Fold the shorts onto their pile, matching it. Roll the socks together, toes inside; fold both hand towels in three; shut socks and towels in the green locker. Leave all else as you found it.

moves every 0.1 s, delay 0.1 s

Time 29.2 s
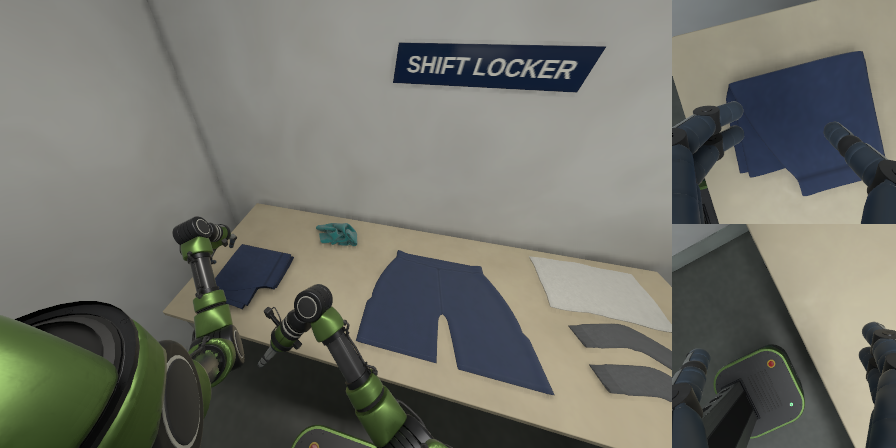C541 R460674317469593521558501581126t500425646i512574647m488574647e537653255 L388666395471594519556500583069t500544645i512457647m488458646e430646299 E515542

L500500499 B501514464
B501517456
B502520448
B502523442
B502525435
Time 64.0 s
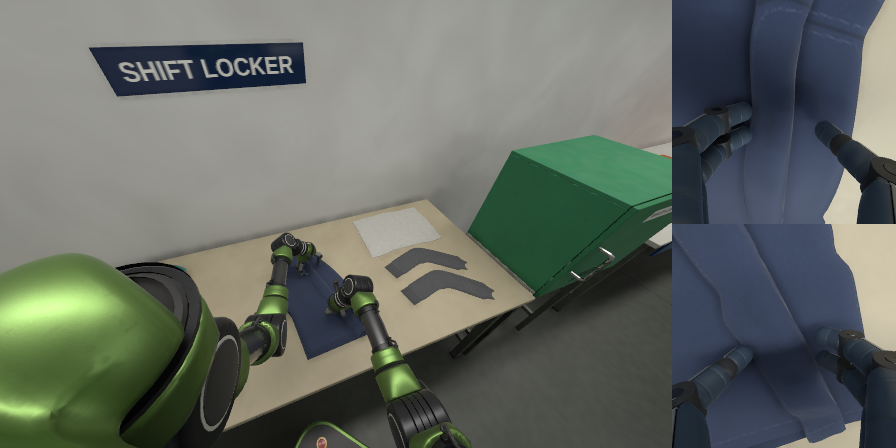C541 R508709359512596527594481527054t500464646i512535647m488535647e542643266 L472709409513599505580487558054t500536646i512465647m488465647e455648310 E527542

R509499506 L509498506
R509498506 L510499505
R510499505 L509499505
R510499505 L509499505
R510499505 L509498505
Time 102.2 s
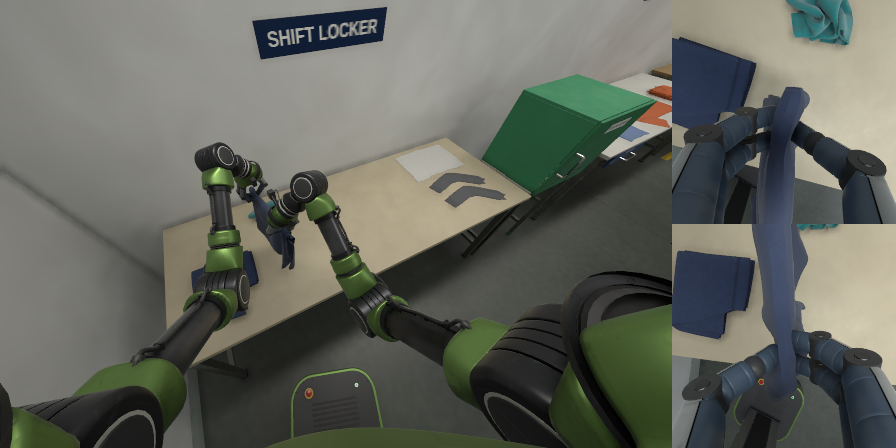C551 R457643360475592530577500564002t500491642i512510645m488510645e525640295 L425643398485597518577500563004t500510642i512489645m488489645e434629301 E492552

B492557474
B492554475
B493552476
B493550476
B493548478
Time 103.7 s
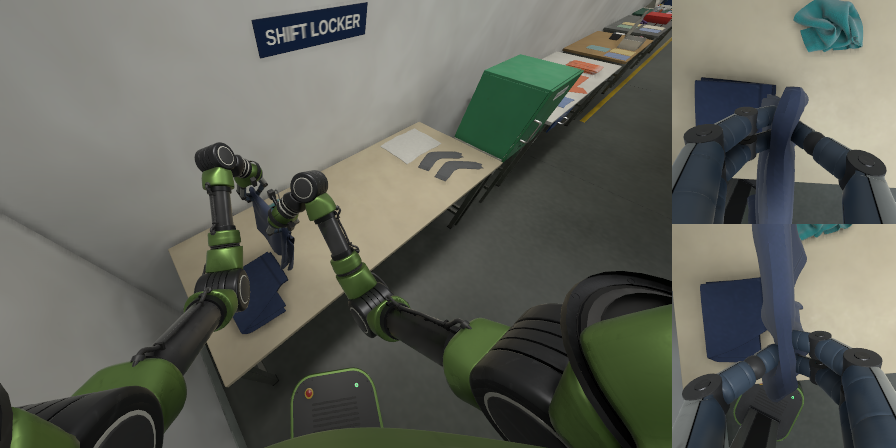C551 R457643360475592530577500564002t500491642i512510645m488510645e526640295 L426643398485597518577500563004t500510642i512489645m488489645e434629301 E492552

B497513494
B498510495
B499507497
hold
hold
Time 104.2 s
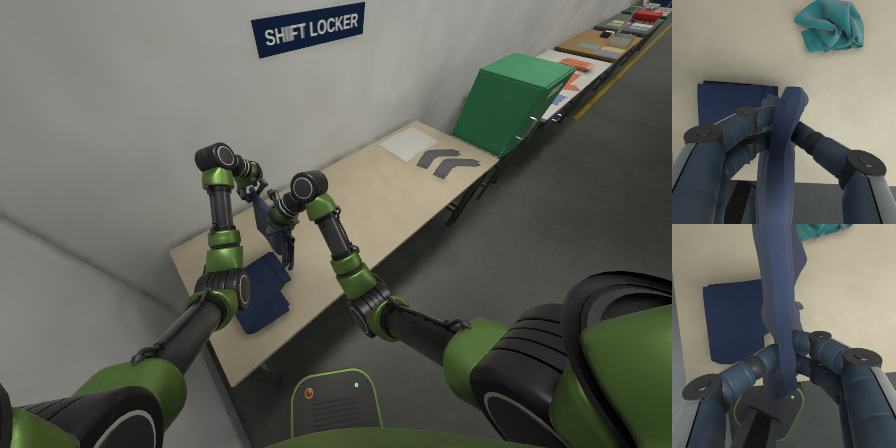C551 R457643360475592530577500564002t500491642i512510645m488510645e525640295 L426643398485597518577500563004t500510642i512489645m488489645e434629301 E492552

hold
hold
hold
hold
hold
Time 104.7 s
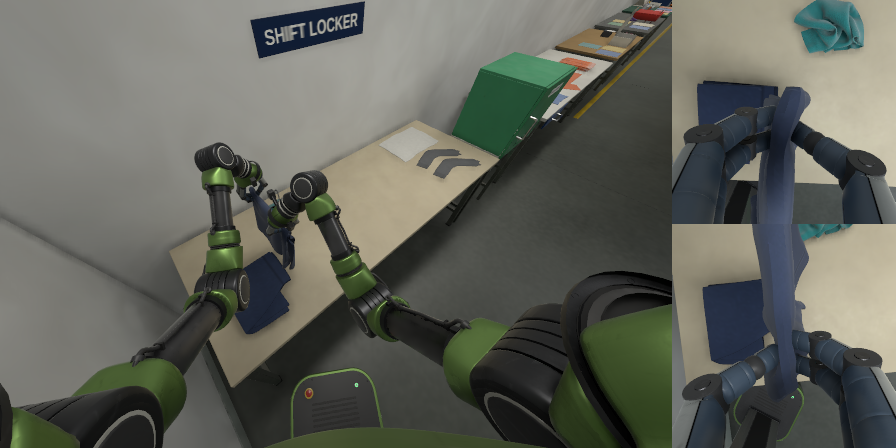C551 R456643360475592530577500564002t500491642i512510645m488510645e525640295 L425643398485597518577500563004t500510642i512489645m488489645e434629301 E492552

hold
R501499499
E514496
E540488
E569479
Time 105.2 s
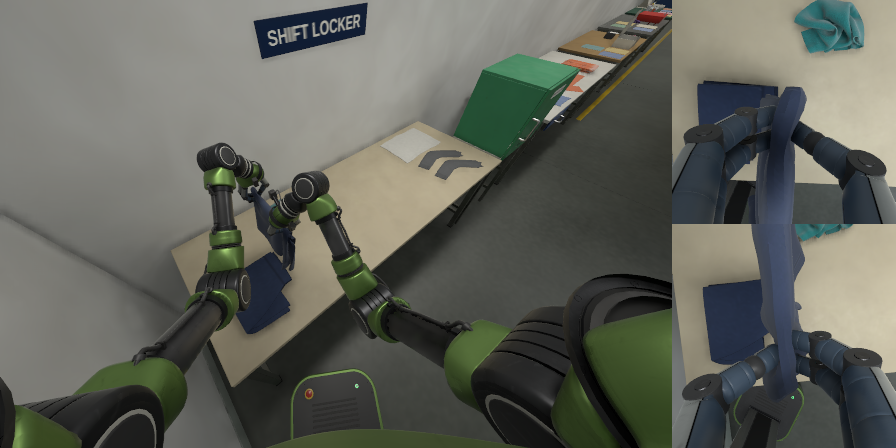C551 R462644362476592531580500560002t500491642i512510645m488510645e528640294 L433643401486597519580500560004t500510642i512489645m488489645e437629303 E495551

E585474
E579476
E553484
hold
hold
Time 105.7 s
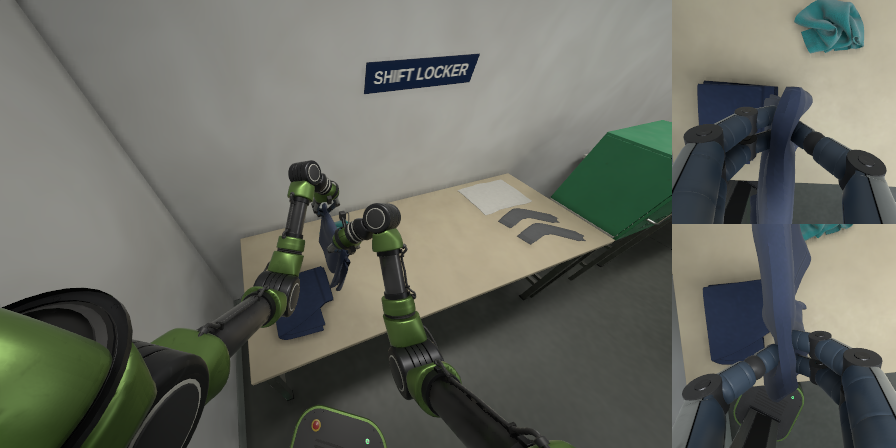C545 R508645366488592537596500529002t500491642i512510645m488510645e547642280 L494645412493597523596500529004t500510642i512489645m488489645e465631319 E514545

hold
hold
hold
hold
hold
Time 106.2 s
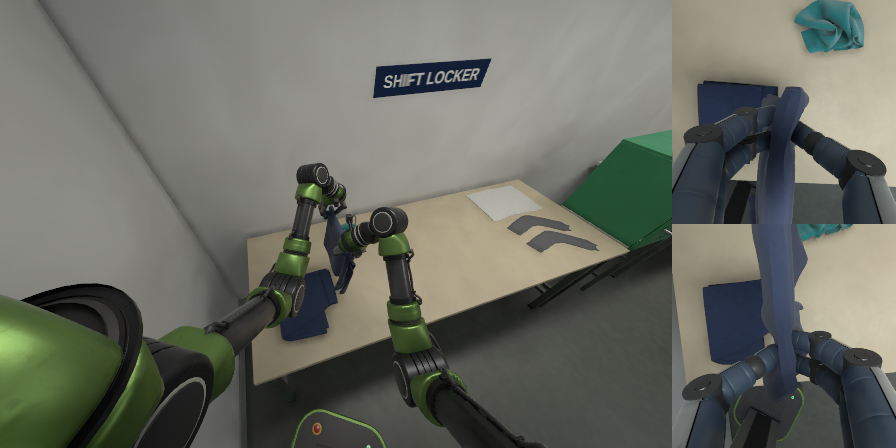C544 R510646366489592538596500528002t500491642i512510645m488510645e547642279 L496645412493597523596500528004t500510642i512489645m488489645e466631320 E515545

hold
hold
hold
hold
hold
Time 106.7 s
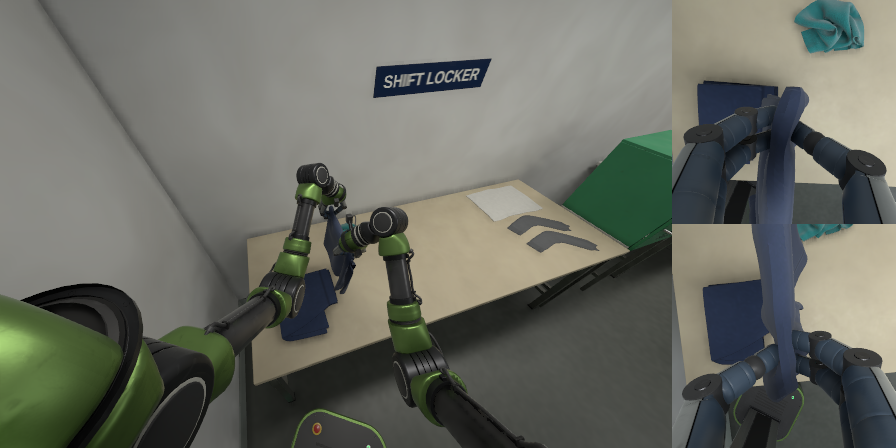C544 R510646366489592538596500528002t500491642i512510645m488510645e547642279 L496645412493597523596500528004t500510642i512489645m488489645e466631320 E515545

hold
hold
hold
hold
hold
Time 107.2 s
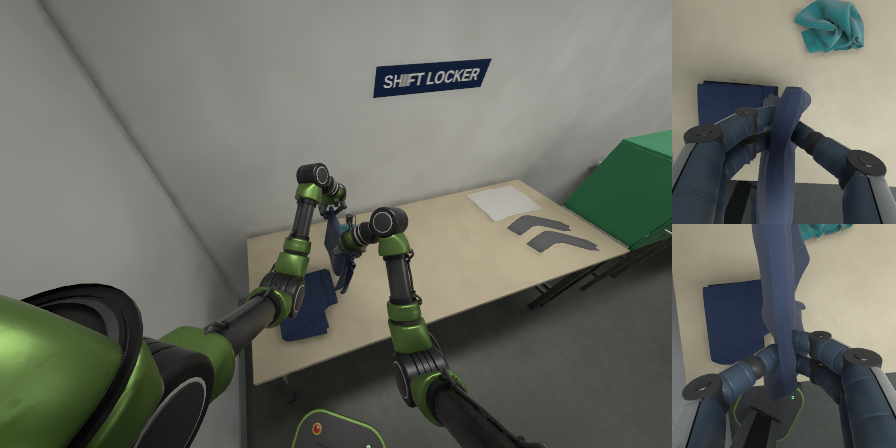C544 R510646366489592538596500528002t500491642i512510645m488510645e547642279 L496645412493597523596500528004t500510642i512489645m488489645e466631320 E515545

hold
hold
hold
hold
hold
hold
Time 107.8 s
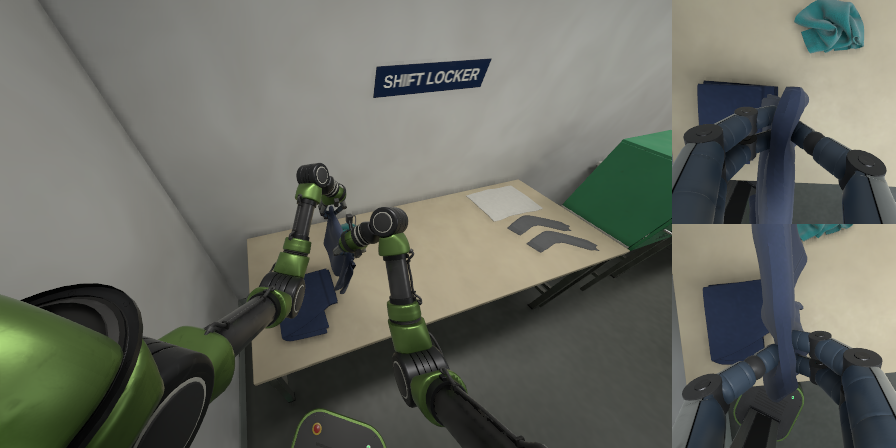C544 R510646366489592538596500528002t500491642i512510645m488510645e547642279 L496645412493597523596500528004t500510642i512489645m488489645e466631320 E515545

hold
hold
R501502498 L501502498
R501508498e500508501 L501508498e500508501
R501518498e501517501 L500518498e500517501
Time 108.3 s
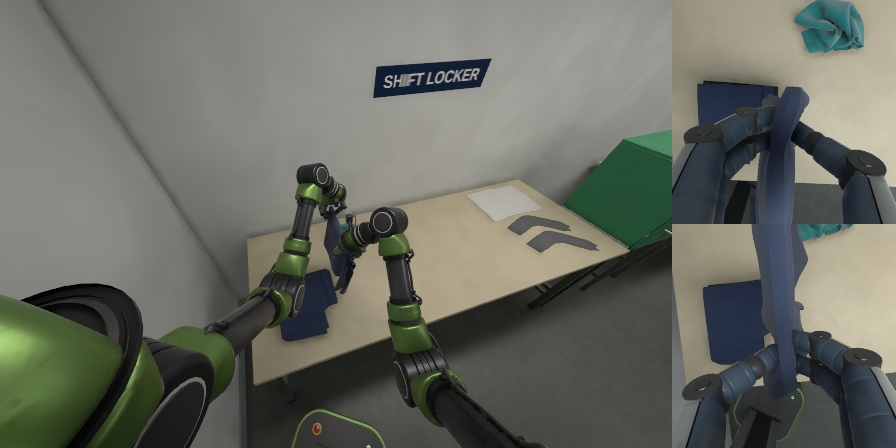C544 R510646366489592538596500528002t500491642i512510645m488510645e547642279 L496646412493597523596500528004t500510642i512489645m488489645e466632320 E515545

R501527498e501525500 L500527498e500525501
R500530498e501528500 L500530499e500527501
R500529498e500528500 L501529499e500527501
R500528498e500528501 L501528499e500527501
R501527498e500527501 L500527498e500526502
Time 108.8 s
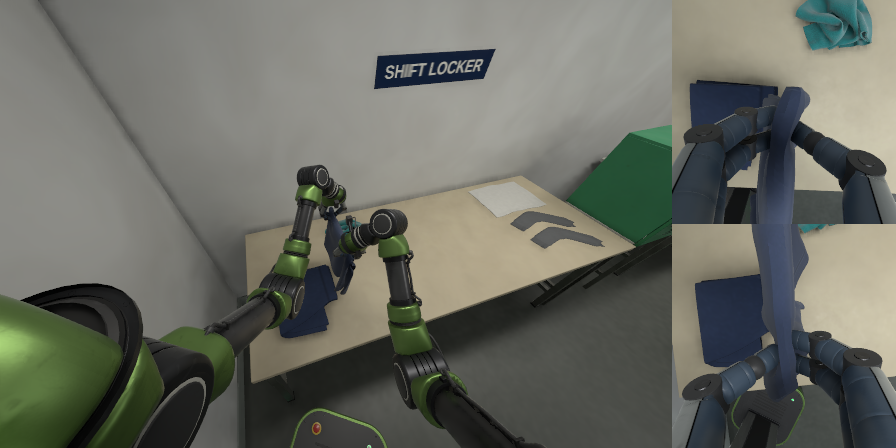C544 R510647366489592538596500528002t500491642i512510645m488510645e547643278 L496647412493597523596500528004t500510642i512489645m488489645e465632319 E515545

R501526498e500526501 L500526498e500526502
R501521498e500525503 L500521498e501524503
R500513498e500519505 L500513499e501518504
hold
hold
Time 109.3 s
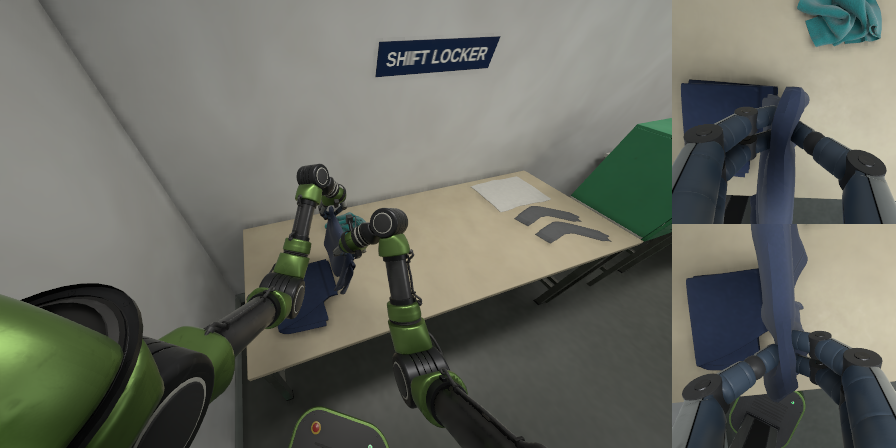C544 R510645366489592538596500528002t500491642i512510645m488510645e547642279 L496645412493597523596500528004t500510642i512489645m488489645e466631320 E515545

R501499498
L501499498
hold
hold
hold
R500506497 L499506498
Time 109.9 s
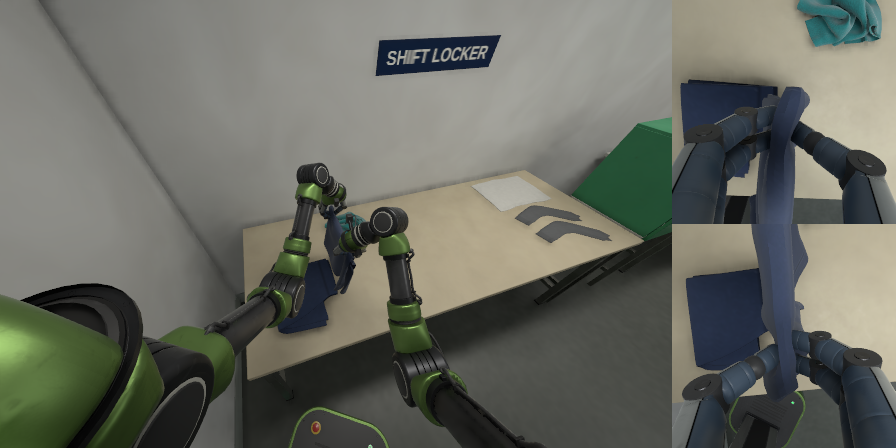C544 R510645366489592538596500528002t500491642i512510645m488510645e547642279 L496645412493597523596500528004t500510642i512489645m488489645e466631320 E515545

R500512496500499500500 L498513496500499500500
R499518494 L497519495
R499520494 L497520494501498500500
R499521494500499500500 L498520495
R499520495 L498520495
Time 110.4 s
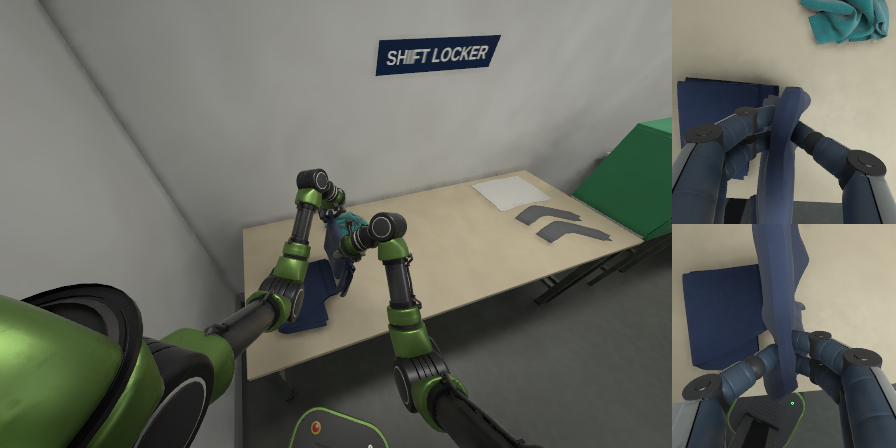C544 R509652365489592537596500529002t500491642i512510645m488510645e548645276 L495651411493597523595500530004t500510642i512489645m488489645e465635316 E515545

R498520495500498500500 L497520495500499500500
R497519495 L495519495
R494518494 L492519494501499499500
R491517493501500499500 L490517494502499498500
R488516493501500499500 L487516494502500497500
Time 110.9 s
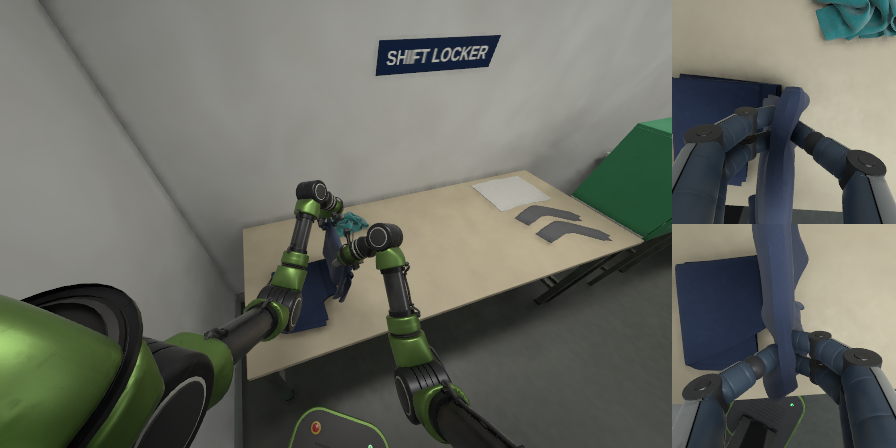C544 R508660363488592537595500531002t500491642i512510645m488510645e548647272 L493660410493597523595499531004t500510642i512489645m488489645e463639312 E515545

R486515493 L485514494502500496500
R485514494501500499500 L484514494501500496500
R485514493 L485515494501500496500
R485514493501500498500 L485515494501500496500
R485515493 L485515494502500496500
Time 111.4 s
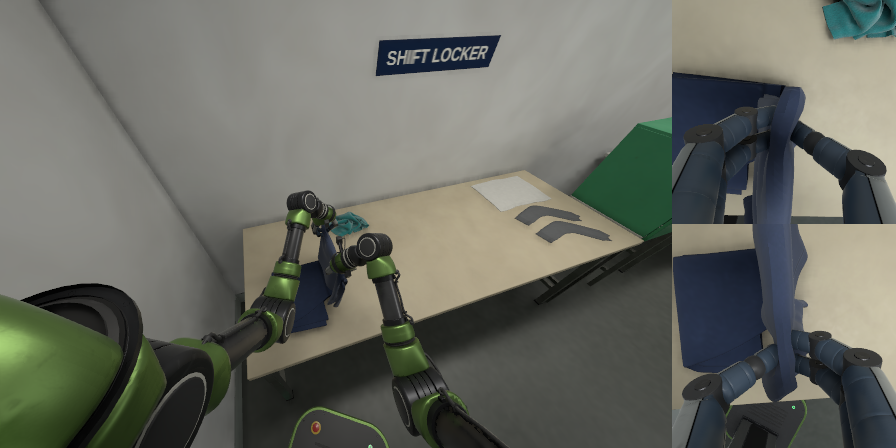C544 R502667361490592538595498531002t500491642i512510645m488510645e546648268 L487667408498597525595494531004t500510642i512489645m488489645e458643307 E515545

R484514493i500483492 L485514494502500496500
R485515493501500499500 L484515494502500496500
R485514493501500499500 L484515494
R485515493501500498500 L484516494501500497500
R484515493t500519490 L484515494501500497500
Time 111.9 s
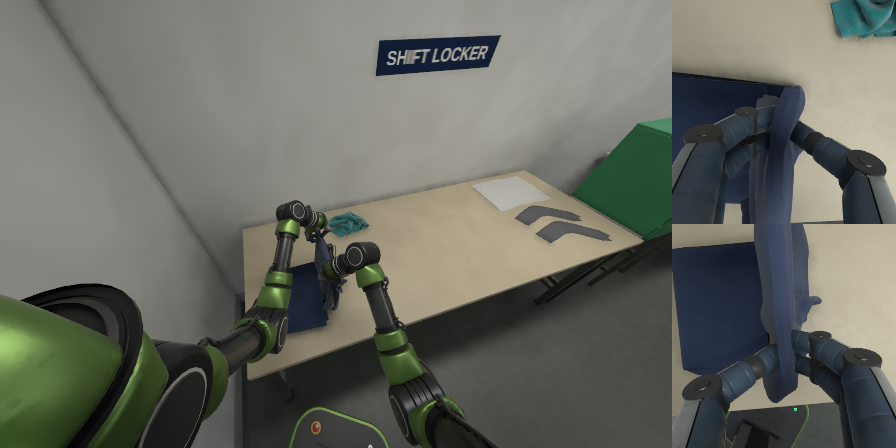C544 R496673359492592538595496531002t500491642i512510645m488510645e544649266 L480673406504596527594488531004t500510642i512489645m488489645e455646302 E515545

R484516493 L484516493501500496500
R484516493501500499500 L483516493502500496500
R484517493501500498500 L484517493502500496500
R484517493 L483517493502500497500
R483517492501500498500 L484517494501500497500
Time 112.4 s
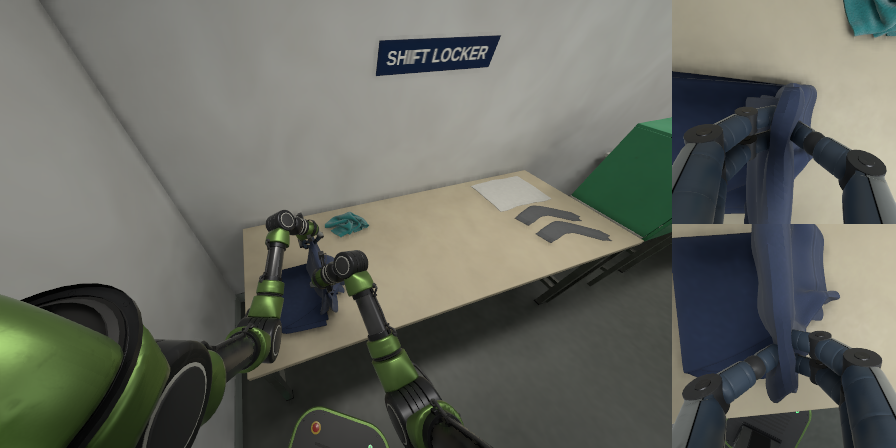C544 R489681357494592539595493531001t500491642i512510645m488510645e542650264 L474681403509595528593482531004t500510642i512489645m488489644e451649297 E515545

R483517492 L483517493501500497500
R483517493501500498500m500483492 L483517494501500497500
R484517493 L483517493502500497500
R484515493 L484516494501500497500
R489511494501500499500 L489511495501500497500
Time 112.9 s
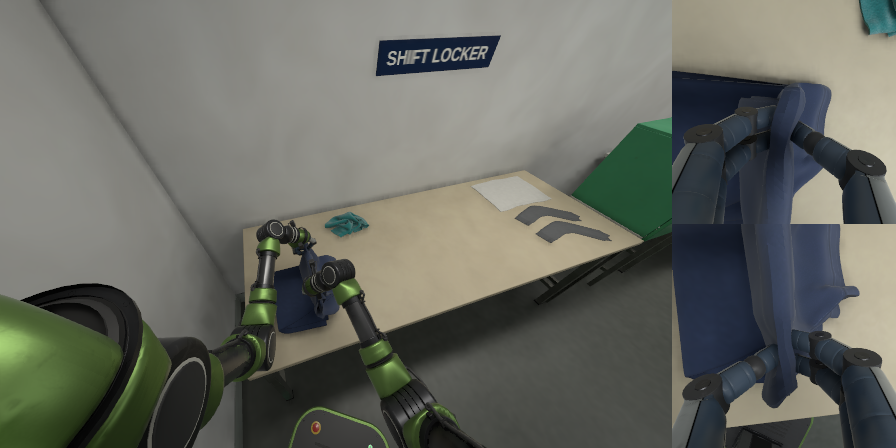C544 R482688355497592540595490531001t500491642i512510645m488510645e540650262 L466688401513595530592478531004t500510642i512489645m488489644e448651293 E515545

hold
hold
hold
hold
hold
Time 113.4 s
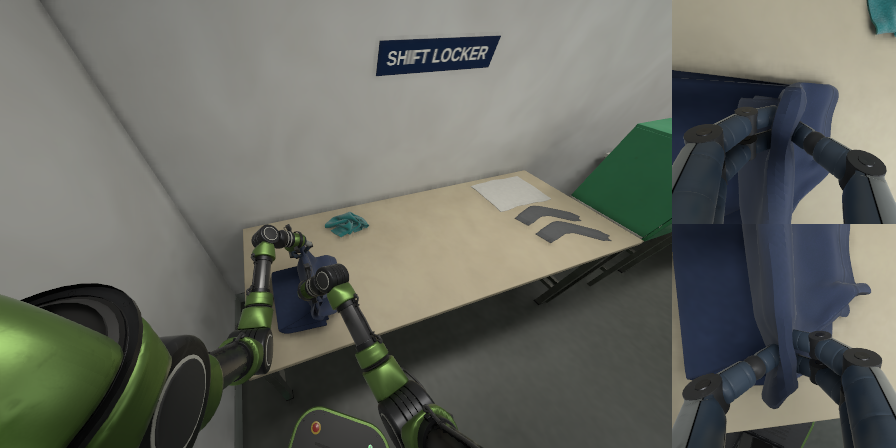C544 R479691354497591540595489531001t500491642i512510645m488510645e539650262 L464690400515594530592475531004t500510642i512489645m488489644e448651292 E515545

hold
hold
R504491500500500501500 L504492500500500501500
R508484501 L507485501500500502500
R511478502499500502500 L511478502500500503500
R512477502 L512477503500500503500
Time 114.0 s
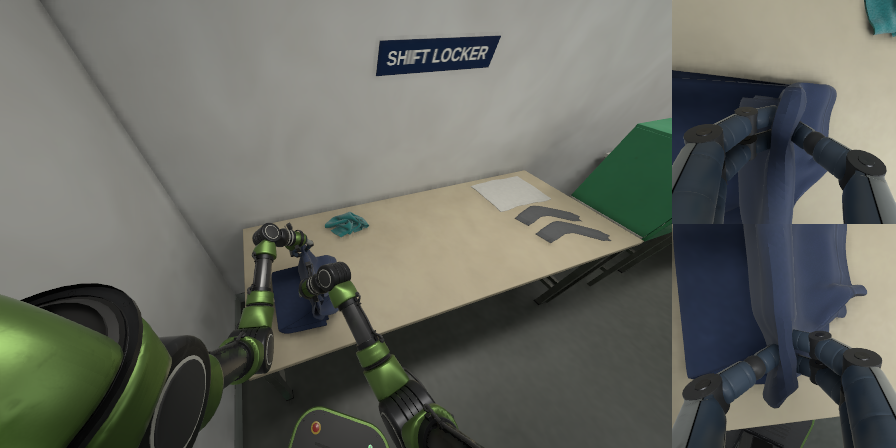C544 R481687355496592540595490531001t500491642i512510645m488510645e540650262 L466687401513595530592477531004t500510642i512489645m488489644e449651293 E515545

R512477502499500502500 L512476503499500504500
R512477502 L512477503
R512477502500500502500 L512477503499500503500
R512478502 L513478503500500503500
R514480503 L514479503500500503500
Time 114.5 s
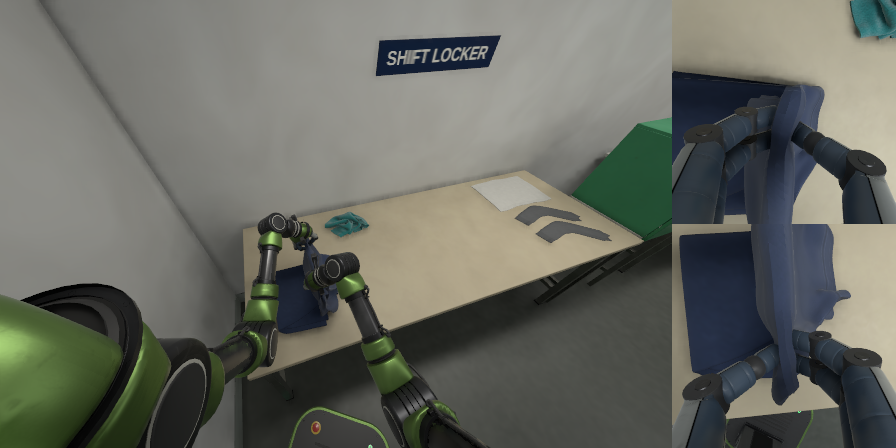C544 R486678356494592539595493531002t500491642i512510645m488510645e541649264 L471678403509595529593482531004t500510642i512489645m488489644e451649297 E515545

R515481503500500501500 L515481503
R517483503 L516483504499500502500
R517484504499500501500 L517484504499500502500
R517485504 L517485504
R517486503499500501500 L517486504500501502500
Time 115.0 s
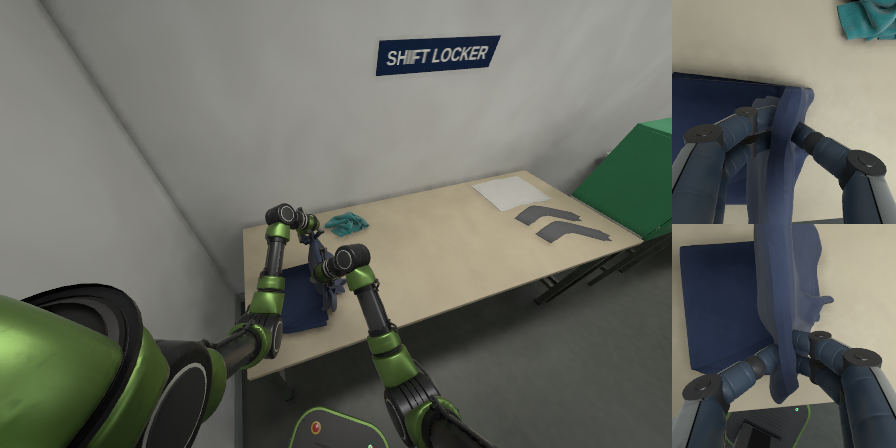C544 R492671358493592538595494531001t500491642i512510645m488510645e543649267 L477671405506596527594485531004t500510642i512489645m488489645e453647301 E515545

R512489502500500501500 L512489502
R507493500
L502497499
hold
hold
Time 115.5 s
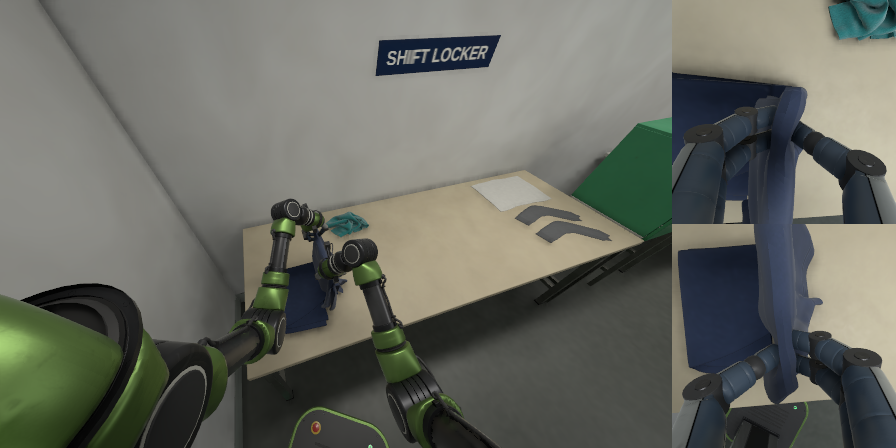C544 R495669359492592538595495531002t500491642i512510645m488510645e543648268 L480669405505596527594486531004t500510642i512489645m488489645e454646303 E515545

hold
hold
hold
hold
hold
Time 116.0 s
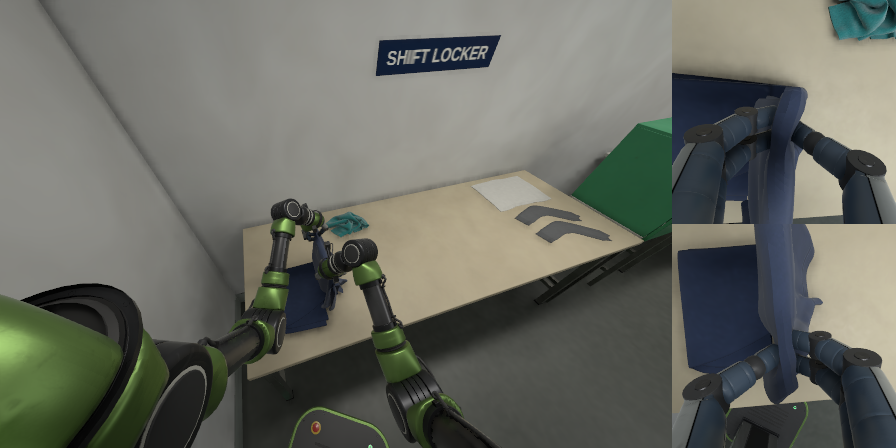C544 R495669359492592538595495531002t500491642i512510645m488510645e543648268 L480669405505596527594486531004t500510642i512489645m488489645e454646303 E515545

hold
hold
hold
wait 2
R509500501 L509500502
R518502503 L518501504
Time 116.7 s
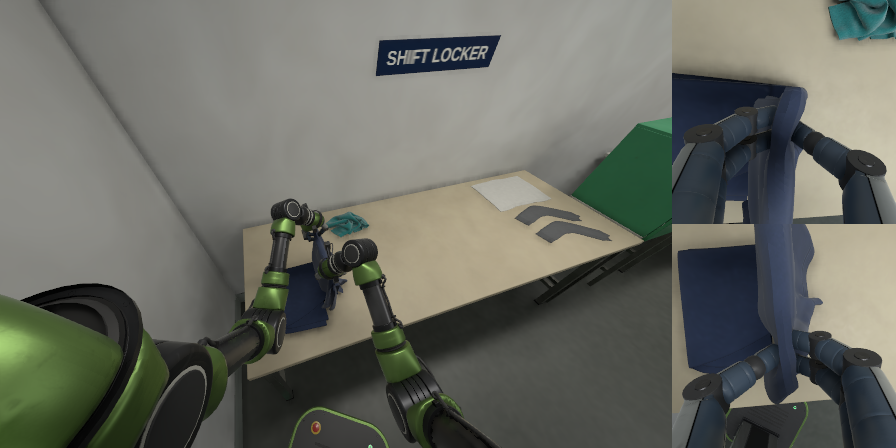C544 R495669359492592538595495531002t500491642i512510645m488510645e544648268 L480669405505596527594486531004t500510642i512489645m488489645e454646303 E515545

R525504506 L526503507
R528504506 L528503507
R528504506 L528503508
R527504506 L527503507
R525505506501500499500 L525504507
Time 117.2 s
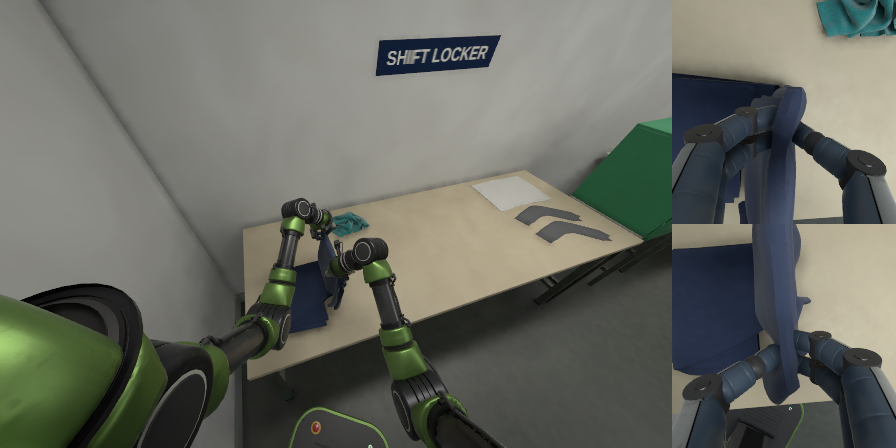C544 R505671362492592538595495531002t500491642i512510645m488510645e547649268 L489671409505596527594487531004t500510642i512489645m488489645e458643306 E515545

R523507505 L522507506
R518511503 L518511504501499499500
R513514502 L513514503501499498500
R506516500501500499500 L507515501501499497500
R500516498501500498500 L500516499501500497500
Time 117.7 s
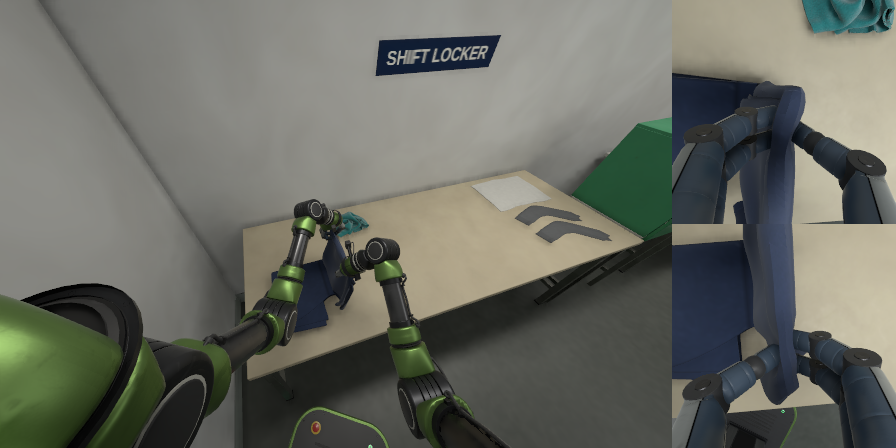C544 R512675365493592539595494531002t500491642i512510645m488510645e550649267 L497675411506596528594485531004t500510642i512489645m488489645e461642307 E515545

R493514496 L492514496501500497500
R486510494 L485511494502500497500
R480506492501500499500 L479507492502500497500
R475504490501500498500 L476504491502500497500
R474503489 L474503490501500497500
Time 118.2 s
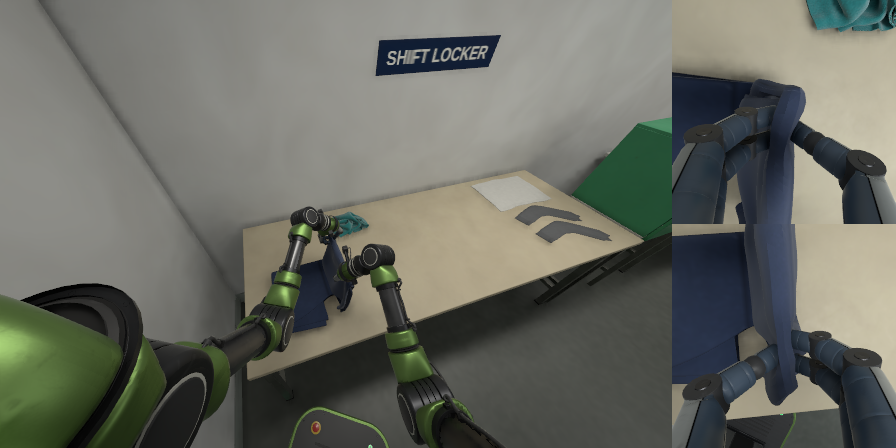C544 R508680364495592540595492531002t500491642i512510645m488510645e548650265 L493680410510595529593481531004t500510642i512489645m488489645e457645303 E515545

R473503489 L474503490501500497500
R473503489500500499500 L474503491501500497500
R474503490 L474503491501500497500
R475503490501500498500 L475503491501500497500
R475503490 L475504491
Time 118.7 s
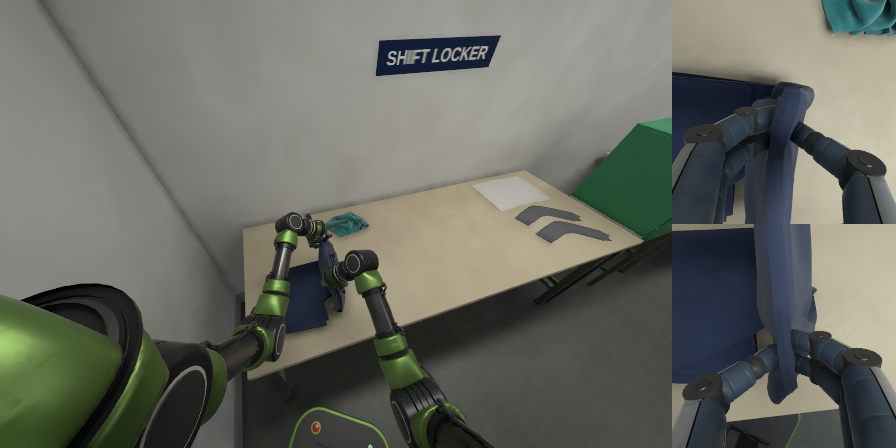C544 R497682360497592540595490531002t500491642i512510645m488510645e544650264 L482682406514594531592476531004t500510642i512489645m488489645e453648298 E515545

R476503490 L476504491501500497500
R476503490501500499500 L477504491
R477503491 L477504491501500497500
R477504491501500499500 L478503492501501497500
R477504491500500499500 L477504492501500497500
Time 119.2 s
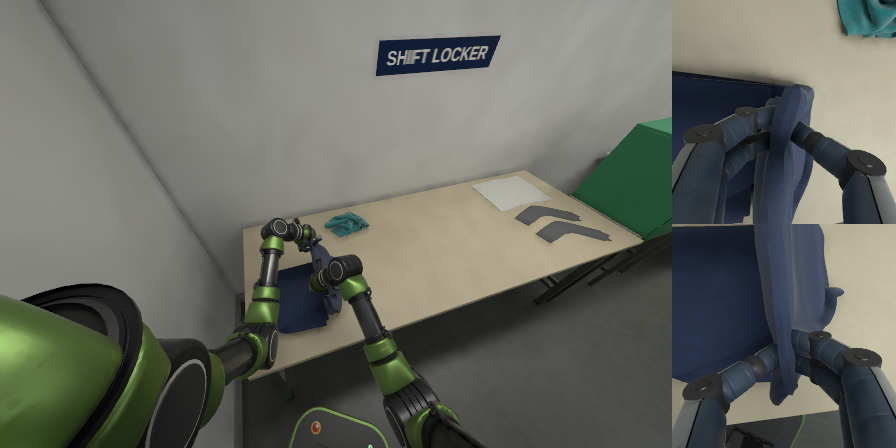C544 R488684357499591541594487531001t500491642i512510645m488510645e541650263 L472684403518593532591472531004t500510642i512489645m488489645e449650294 E515545

R478503491 L478503492501500497500
R484501493500500499500 L485502494
L492500496
hold
hold
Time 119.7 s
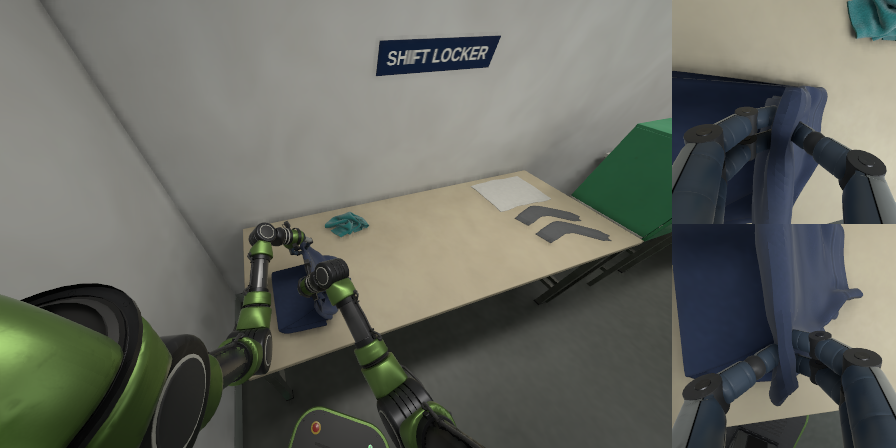C544 R481685354500591541594486531001t500491642i512510645m488510645e539649263 L466685401521592532590469530004t500510642i512489645m488489645e447651292 E515545

hold
hold
hold
hold
R493501496501500500500 L493501497501500499500
R486504493501500499500 L486504494501500498500
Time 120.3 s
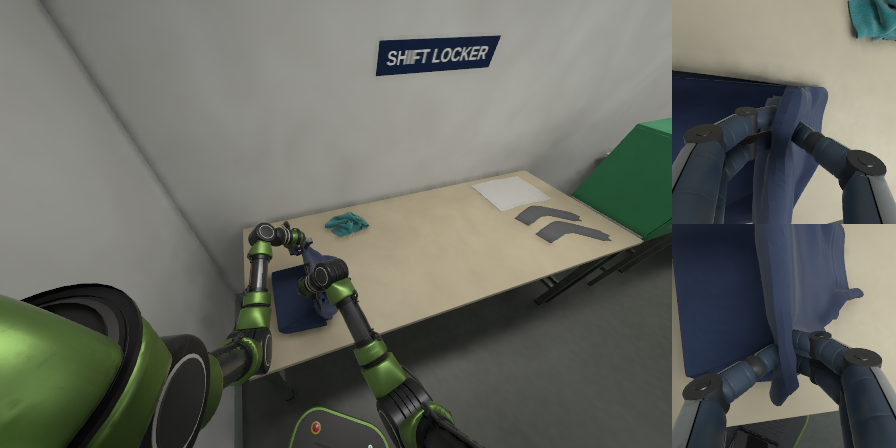C544 R480685354500591541594486531001t500491642i512510645m488510645e538649263 L465685401521592532590469530004t500510642i512489645m488489645e447651292 E515545

R479506491 L479506492502501497500
R477506490501500498500 L477507491502501496500
R477506491 L476507492502501496500
R478507491502500498500 L478508492501500496500
R480509491 L480509493501500497500
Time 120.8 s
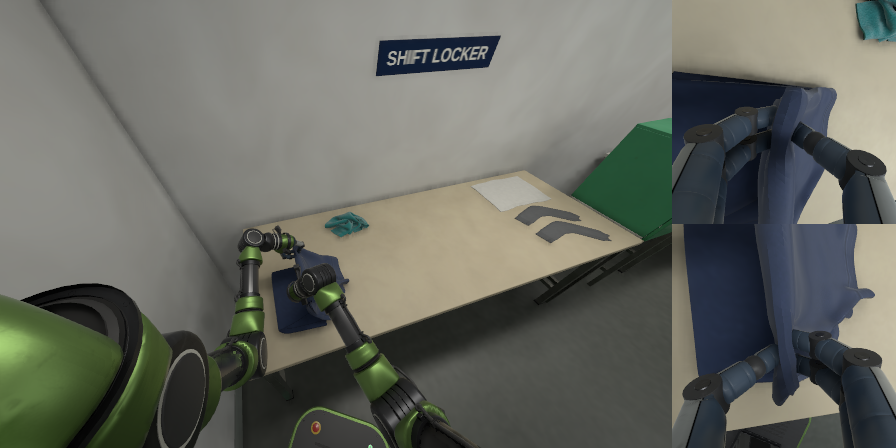C544 R471688352503591542594483530001t500491642i512510645m488510645e535648263 L456689398526590534589463529004t500510642i512489645m488489645e444652289 E515545

R481511491501499499500 L481511493501500497500
R482513492501499499500 L483513493501500497500
R482514492501500498500 L483514493501500497500
R483515493501500498500 L483515493501500497500
R484514493501500498500 L484515494
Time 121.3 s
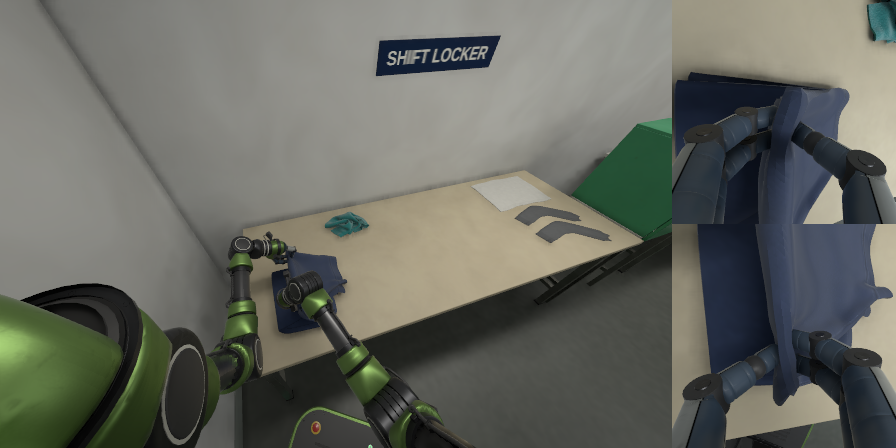C544 R464694349505590543593480530001t500491642i512510646m488510645e531647262 L448694395530589535587459528004t500510642i512489645m488489645e442652288 E515545

R489510494 L489510495501500498500
hold
L499500498501500500500
hold
hold
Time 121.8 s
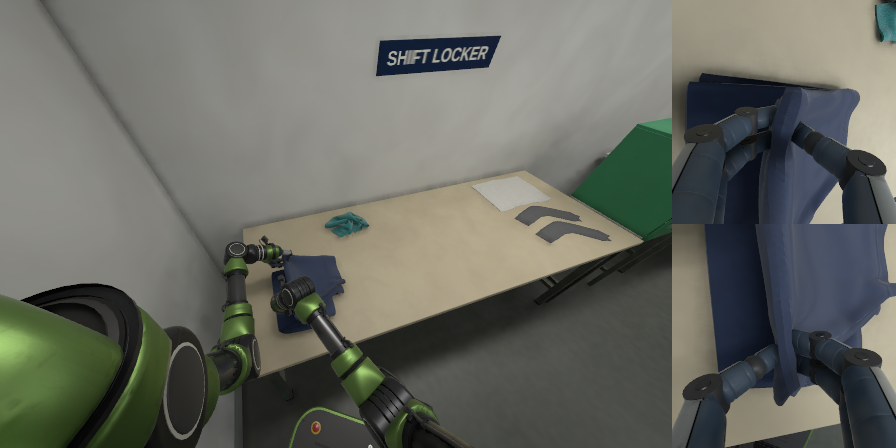C544 R461697348506590544593479530002t500491642i512510646m488510645e530647262 L446697394531588536586458528004t500510642i512489645m488489645e441652287 E515545

hold
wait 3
R497503497 L497504498500500499500
R494508496501500499500 L494508497501500498500
R491513496 L491513496501500497500
R490514495501500498500 L490514496501499497500
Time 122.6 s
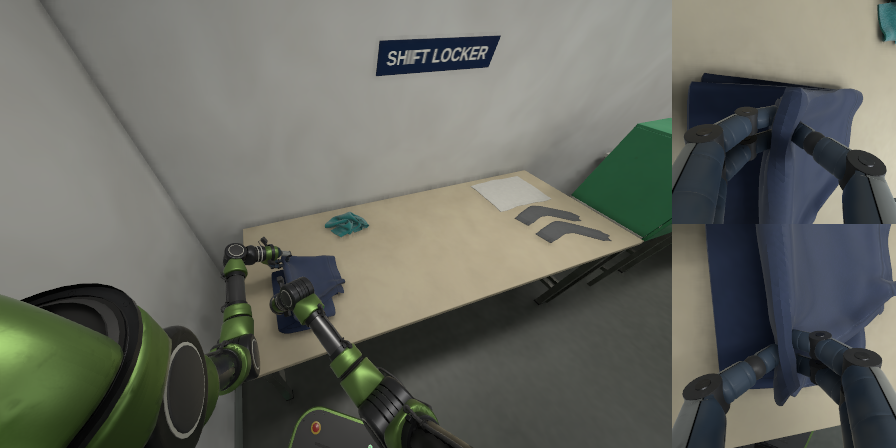C544 R459699348507590544593478530001t500491642i512510646m488510645e528647263 L444700394533587536586456528004t500510642i512489645m488489645e440652287 E515545

R490514495 L490514496501499497500
R490514495500500498500 L490514496501500497500
R490513495 L490513496501500497500
R490513495 L490513496501500497500
R490513495501500499500 L490513496
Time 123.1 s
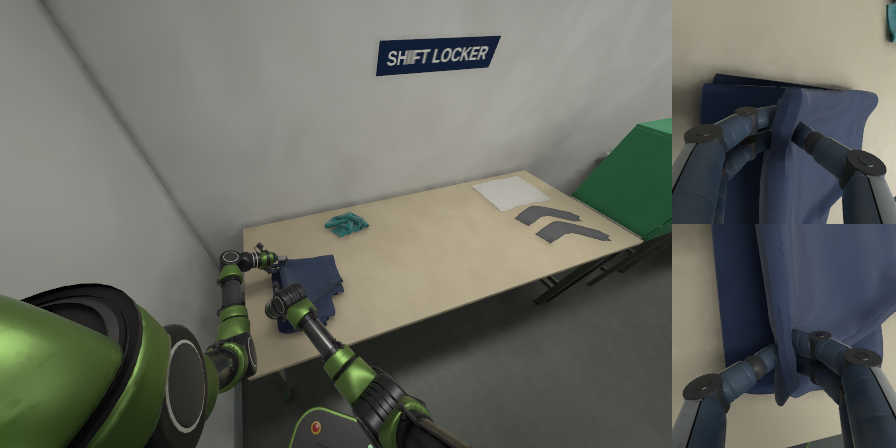C544 R455706346509589544592476530002t500491642i512510646m488510645e525645264 L440706393537585537583452527003t500510642i512489645m488489645e438651288 E515545

R490514495501500498500 L490514496501500498500
R490514495501500497500 L490514496501500497500
R490513495501499497500 L490514496502500496500
R490513495501499497500 L490514496502500495500
R490514495501500497500 L490513496502500495500
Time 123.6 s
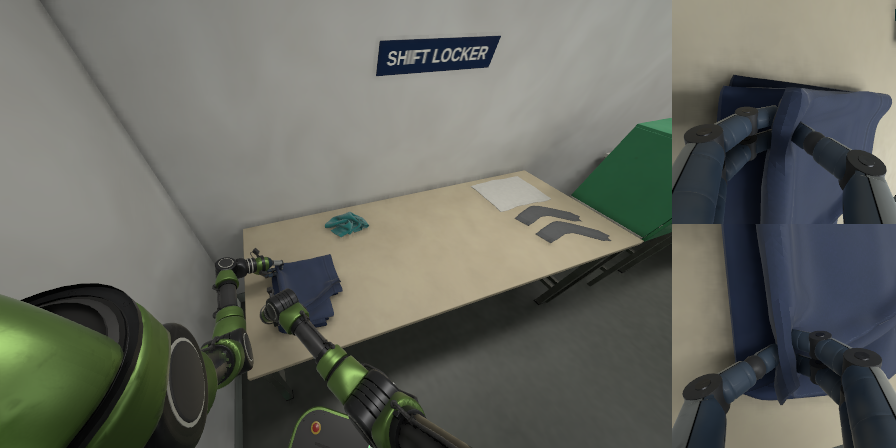C544 R451712345512588545591472530002t500491642i512510646m488510645e521642265 L435712391541583539581448527004t500510642i512489645m488489645e435650290 E515545

R490514495502500497500 L490513495502500495500
R491513495502500497500 L490512495502500496500
R494508496 L494509497
R497503497 L497504498
R500501498500500499500
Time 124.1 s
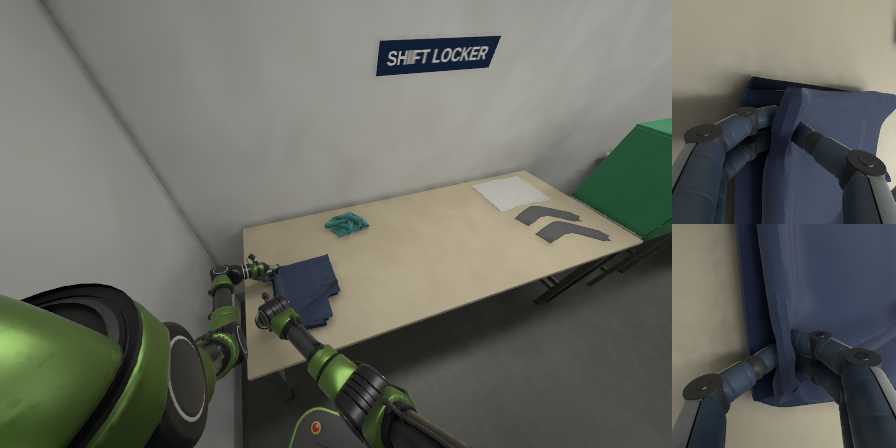C544 R448717344516587547590468530002t500491642i512510646m488510645e517639267 L432717390545580540578443525003t500510642i512489645m488489645e431648293 E515545

R500500498
R500500498500500500500
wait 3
R500499498 L500498499
R500498498t500518491i500484492m500483493 L499498498500499499500t500482491i500515494m500514494
R499498498t500513494i500488494m500488495 L499497498t500487494i500511496m500511496
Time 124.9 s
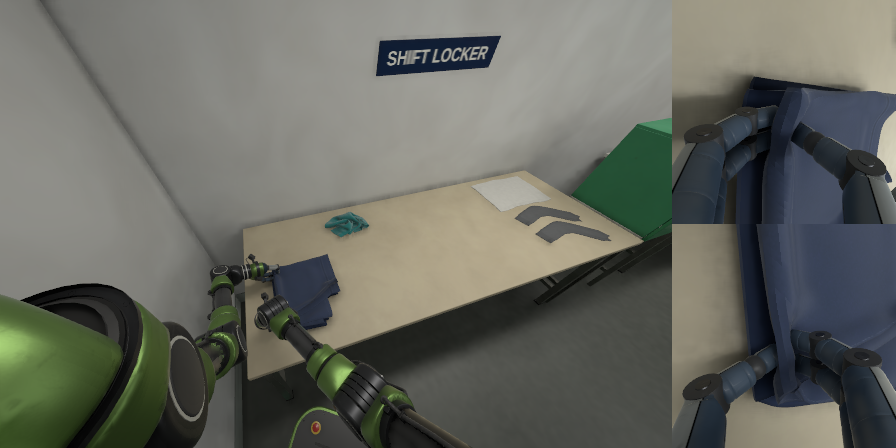C544 R447717344516587547590467530002t500491642i512510646m488511645e516639267 L432717390545580540578443525004t500510642i512489645m488489645e431648293 E515545

R498498497t500500501i500499499m500498499 L498497498t500489495i500509496m500509497
R498498497t500492503i500506501m500505501 L499497498500500500500t500493497i500506497m500506498
R498497498t500490503i500507501m500507501 L499497498t500503501i500498500m500498500
R499497498t500488502i500510501m500510501 L499497498t500510502i500492501m500492501
R499497499t500493501i500505501m500506501 Lt500510502m500493501
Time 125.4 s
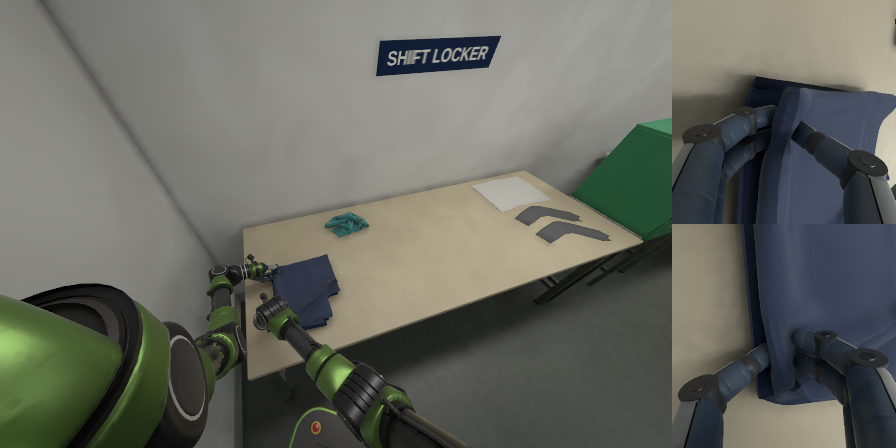C544 R446716343516587547590468530019t500481646i512518647m488517646e516639267 L431716390545579540578442526012t500515644i512485646m488485646e431648293 E515545

R499497498t500494500i500506500m500506500 L499498498t500512502i500490501m500490501
R499497498 L499497498t500506501i500494500m500495500
R498497498t500496500i500505500m500505500 L498497498t500505500i500494500m500494500
R498497498t500497500 L498496498500500501500t500504500i500496500m500496500
R498497498500500501500t500496500i500505500m500505500 L498496498t500504500i500495500m500495500
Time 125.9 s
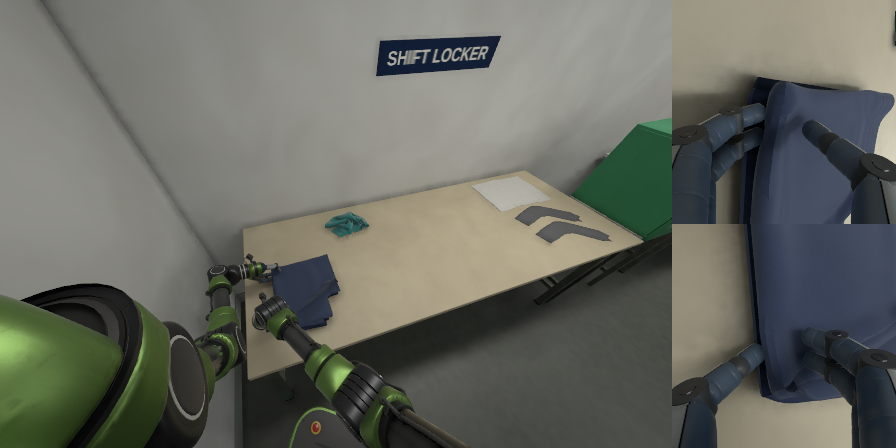C544 R445715343516587547590468530034t500474646i512525647m488525647e515638267 L430715390545580540578443526034t500526645i512475647m488475646e431648293 E515545

R498496498 L498496498499500502500t500504500i500496500m500496500
R499496498t500496500i500505500m500505500 L498496498t500504500i500496500m500496500
R498496498500500501500 L498495498t500504500i500496500m500496500
R498495498t500495500i500505500m500505500 L498495498500500501500t500504500i500496500m500496500
R498494497499500501500i500503500m500503500 L497493498500500502500t500504500i500496500m500496500
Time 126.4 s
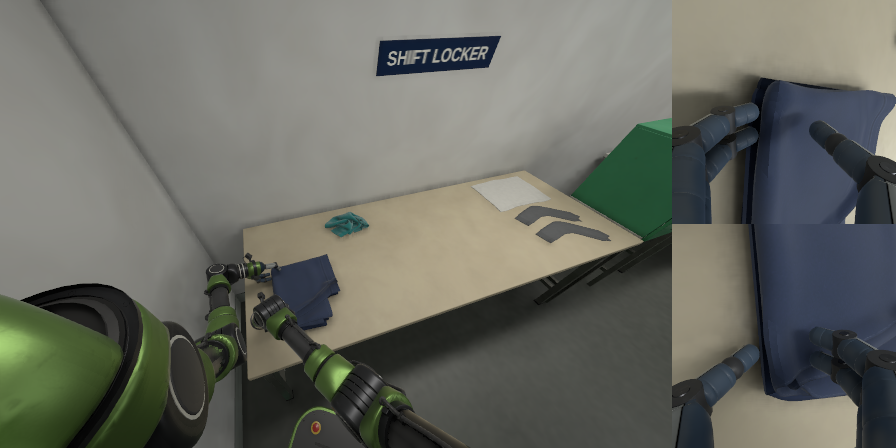C544 R444714343515587546590469530045t500468646i512531647m488531647e515639266 L429714389544581540579444526046t500532645i512469647m488469646e431649292 E515545

R497491497499500502500t500497500i500503500m500503500 L497491497499500504500
R497489497499500503500t500497500i500503500m500503500 L497488497498500506500t500503500i500497500m500497500
R497486498499500504500m500502500 L498486497498500507500i500498500m500498500
R497484498499500504500t500498500i500502500m500502500 L498483498498500508500t500502500i500498500m500498500
R499482498499500504500 L499481498498500507500
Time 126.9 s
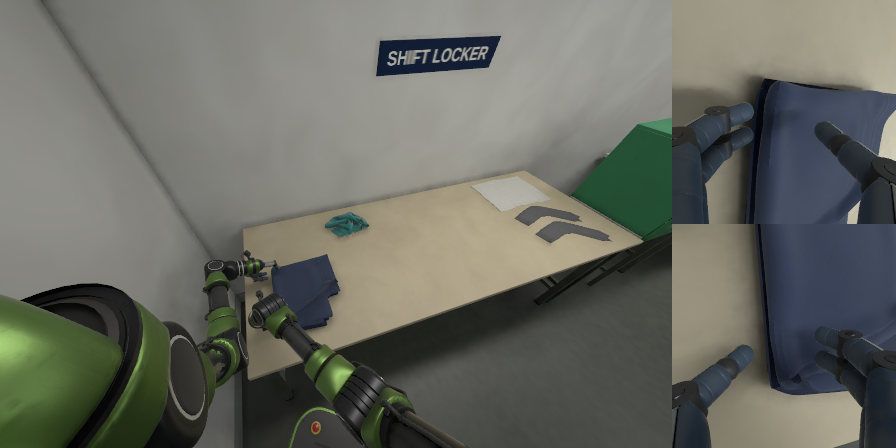C544 R443710342511589545591473530053t500464646i512534647m488534647e516640266 L428710389537585538583451528053t500536645i512466647m488465646e433650289 E515545

R501479499499500504500i500501500 L501478499498500508500
R506474501499500505500 L506474501497500510500
R510469502498500506500 L511469502496500512500
R515465503498500507500 L516464504496500513500
R519462504497500507500 L519460505496500514500
